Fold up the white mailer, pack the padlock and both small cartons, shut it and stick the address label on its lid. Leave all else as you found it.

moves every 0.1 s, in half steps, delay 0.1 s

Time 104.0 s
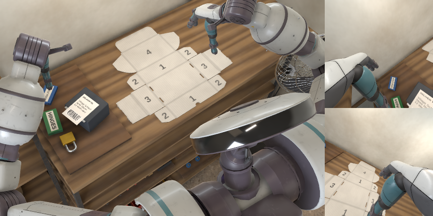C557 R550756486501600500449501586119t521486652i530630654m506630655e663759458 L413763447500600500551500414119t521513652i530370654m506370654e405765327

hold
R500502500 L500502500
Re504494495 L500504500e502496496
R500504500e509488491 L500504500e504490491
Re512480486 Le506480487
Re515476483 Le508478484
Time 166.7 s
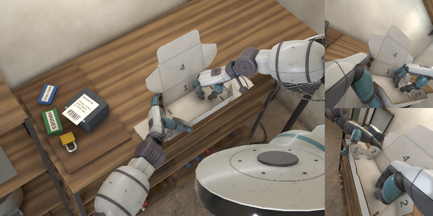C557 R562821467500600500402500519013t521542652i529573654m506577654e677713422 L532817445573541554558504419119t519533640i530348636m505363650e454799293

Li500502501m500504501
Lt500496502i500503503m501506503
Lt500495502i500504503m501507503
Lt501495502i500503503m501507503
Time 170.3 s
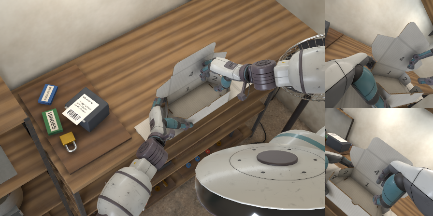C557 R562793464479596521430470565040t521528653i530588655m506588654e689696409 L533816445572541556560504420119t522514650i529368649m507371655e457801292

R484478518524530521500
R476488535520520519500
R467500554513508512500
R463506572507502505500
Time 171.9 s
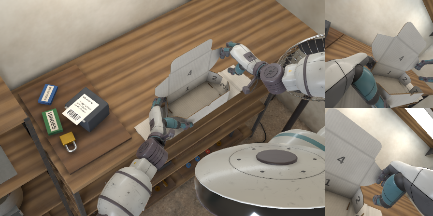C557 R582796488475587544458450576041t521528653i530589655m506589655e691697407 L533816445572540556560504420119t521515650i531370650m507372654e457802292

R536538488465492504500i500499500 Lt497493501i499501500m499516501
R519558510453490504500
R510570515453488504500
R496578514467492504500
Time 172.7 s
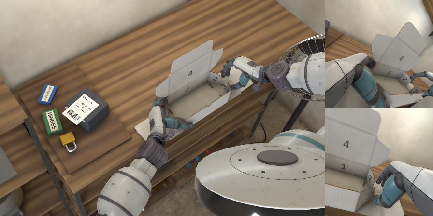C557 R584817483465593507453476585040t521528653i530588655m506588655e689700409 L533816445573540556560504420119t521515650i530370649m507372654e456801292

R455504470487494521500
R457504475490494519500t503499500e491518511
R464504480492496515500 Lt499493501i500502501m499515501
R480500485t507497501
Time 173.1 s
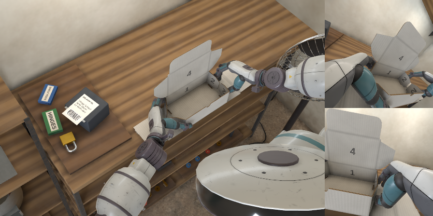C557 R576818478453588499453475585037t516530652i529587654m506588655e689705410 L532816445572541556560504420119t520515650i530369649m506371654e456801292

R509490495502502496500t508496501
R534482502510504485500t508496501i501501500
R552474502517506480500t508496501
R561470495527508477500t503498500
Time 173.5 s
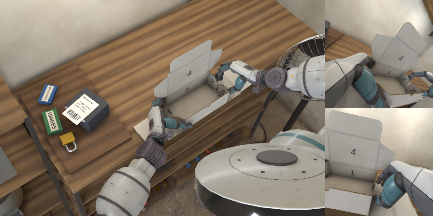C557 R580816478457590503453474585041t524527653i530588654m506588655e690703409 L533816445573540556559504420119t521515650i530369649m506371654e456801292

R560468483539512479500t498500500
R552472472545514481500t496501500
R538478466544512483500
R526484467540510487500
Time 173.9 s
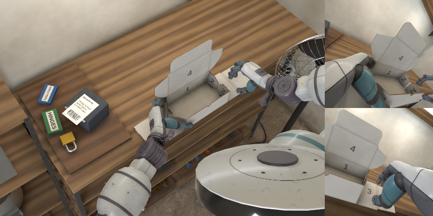C557 R592810475471591531455459579041t522527653i530588654m506588655e695695402 L533817445572540556560504420119t521515650i530369649m506371654e457801292

R517488474533508490500
R508494487
R502498496506502499500
hold
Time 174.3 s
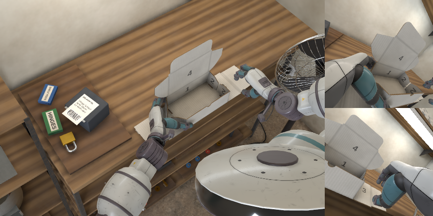C557 R595807472477585548456447573041t521527653i530588654m506588655e696694400 L533817445572540556560504420119t521515650i530369649m506371654e457801292

R500502500
R506510503504502500500t500498500i500503500m500503500
R523530509516506502500t500494500i500506500m500506500
R540550515530508504500t500495500
R550566520540512505500
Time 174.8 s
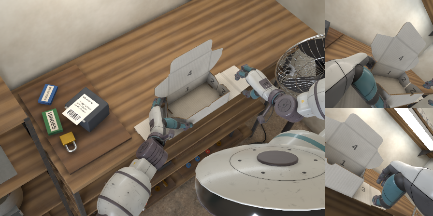C557 R597809473478582553458443571046t521525653i530591654m506591655e694696402 L533816445572540556560504420119t521515650i530369649m506371654e457801292

R548570522540512505500
R531562524532510504500
R506544535522506501500
R477524554
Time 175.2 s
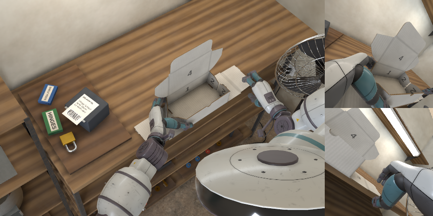C557 R605820477479567571464427559052t521522653i530594654m506594655e685708414 L533817445572541556560504420119t521515650i530369649m506371654e457801292

R462508560
R473494541500502500500
R492480515
R502464500
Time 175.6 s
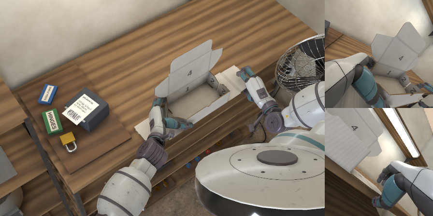C557 R601824488480562576466423554052t521522653i530594654m506594655e680714419 L533817445572540556560504420119t521515650i530369649m506371654e457801292

R504450500
R502438502
R496434500
R489432495
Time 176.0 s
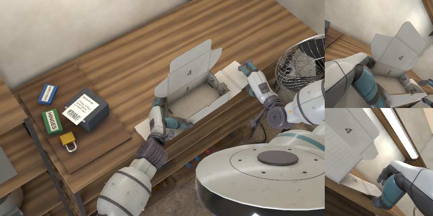C557 R601814488481562576466423554052t521521653i530594654m506594655e684708415 L533816445572540556560504420119t522515650i530369649m506371654e457801292

R483436492
R479440489e524480471
R472446484496500502500
R462450479490498503500
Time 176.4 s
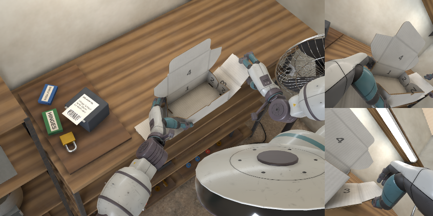C557 R598801487481562576466423554053t521521653i530594654m506594655e690702409 L533816445572540556560504420119t522515650i530369649m506371654e457801292

R455456472481494506500
R448470467476488511500t500502499
R448482465474482515500
R452492468477476519500
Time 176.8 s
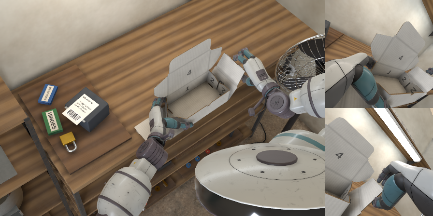C557 R589793481476570568467429561053t521521653i530594654m506594655e694698404 L533816445572540556560504420119t522515650i530369649m506371654e457801292

R465498476482476518500t502501500
R481500488
hold
Rt502500501
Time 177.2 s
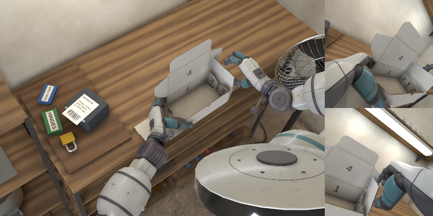C557 R582792476461574555465433565051t521522653i530594654m506594655e695696401 L533816445572540556560504420119t522515650i530369649m506371654e456801292

R500500500500500502500
hold
hold
R490508499490506501500
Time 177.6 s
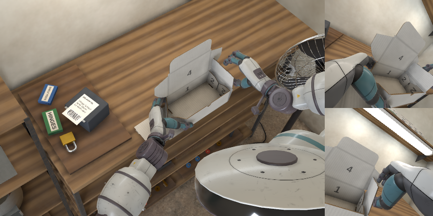C557 R581792475459574554465433565052t521522653i530594654m506594655e695696401 L533816445572540556560504420119t522515650i530369649m506371654e456801292

R480516498478514501500
R478518501471524503500t502500500
R483518504471530503500
R487516506471538503500
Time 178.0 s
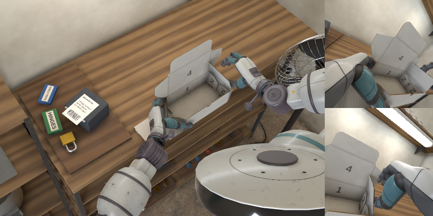C557 R579795475464580547474443578050t518523653i530594654m506594655e694697403 L533817445572541556560504420119t521515650i530369649m506371654e456801292

R491518509471544503500t506497501
R491522507471546503500t507496501
R491524507471546503500t508495501
R491526507473546503500t508493501
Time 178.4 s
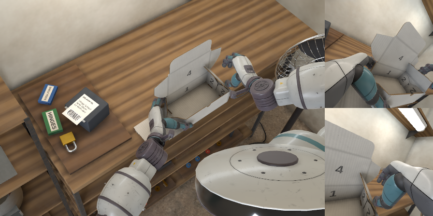C557 R579797477474588541496457590048t519526653i530594654m506594655e689701409 L533817445572541556560504420119t521515650i530369649m506371654e456801292

R491528507475544503500
R493530505479540504500t508489501
R494530503484534502500t508486502
R492524503490522501500t508483502
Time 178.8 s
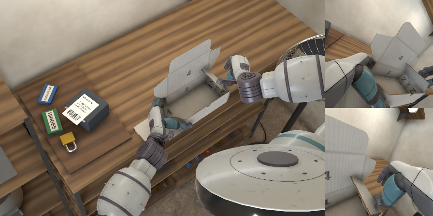C557 R579801478483594530527475593043t520531651i530594654m506594655e683706416 L533817445572541556560504420119t521515650i530368649m506371654e457801292

Rt508481503
Rt508479503
Rt509477503
Rt509477502
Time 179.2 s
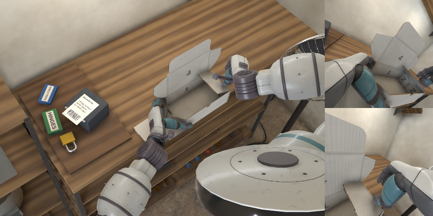C557 R579801478484595528533478592044t521530652i530594654m506594655e681707418 L533817445572541556560504420119t521515650i530368649m506371654e457801292

Rt509475502 Lt499495501i500503501m500512501
Rt509474502 Lt500498501i500501501m500504501
Rt509473501 Lt500501500i500499500m500500501
Rt509472501 Li500500499m500499500
Rt506472501 Lt500500499i500501499
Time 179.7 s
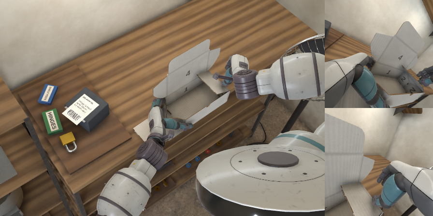C557 R579801478484595528533478592047t524527653i530594654m506594655e681707418 L533817445572541556560504420119t521516650i530366649m506369654e456801292

R492520497t504473500
Rt501474500
Rt499475500 Li501501501m500502500
R494518497t498475500 Lt501501499i501499499m500499499
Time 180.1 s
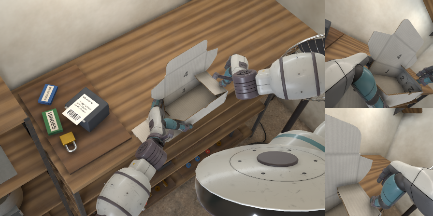C557 R579801478484595528533478592051t527522653i530594654m506594655e681707418 L533817445573540556560503420119t520517648i530365647m506368654e456801292

R496512498t497475500 Lt501502499
R498506498t496475499
R498504500t495478499 Li501500500
R498504500t495482499
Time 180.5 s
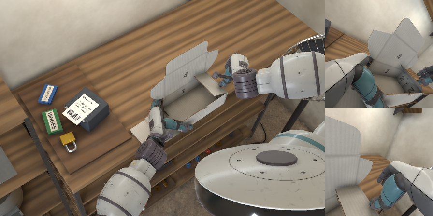C557 R579800479484595528534478592059t525514654i530594654m506594655e681707418 L533817445573540556560503420119t520520647i530364646m506367653e456801292

Rt496486499 Li500501501
R499506496t496489499
Rt496491499 Lt503499501
Rt497493499 Lt503498501
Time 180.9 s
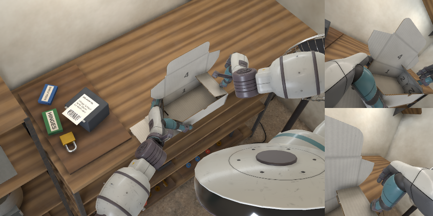C557 R579800479484594529534478592062t521512654i530594654m506594655e681707418 L533817445573540555559503419119t519520647i531363646m506367653e456801292

Rt497495499 Lt504498501i499502501
Rt498496499
Rt498498500 Lm500500501
Rt498499500
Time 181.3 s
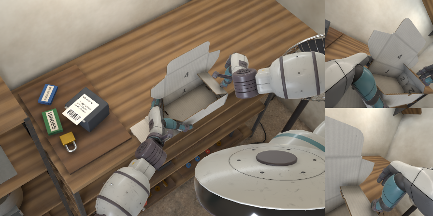C557 R579800479484594529534478592060t521514653i530594654m506594655e681707418 L533817445573540555559503419119t521519647i530363646m506367653e456801292

Rt499500500 Li499503501
Rt499500500
Rt499501500 Li500504502
Rt499501500 Lt501498501
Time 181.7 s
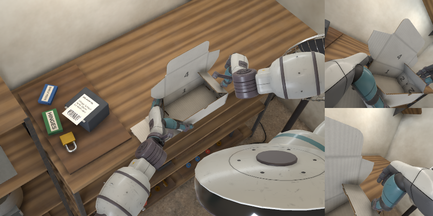C557 R579800478484595529534478592057t521517653i530594654m506594655e681707418 L533817445573540555559503419119t522519648i529363646m506367654e456801292

Rt499501500
Rt499501500 Lt500498501i500504501m500500499
Rt500501500
Rt500501500 Lt499498501i500505502
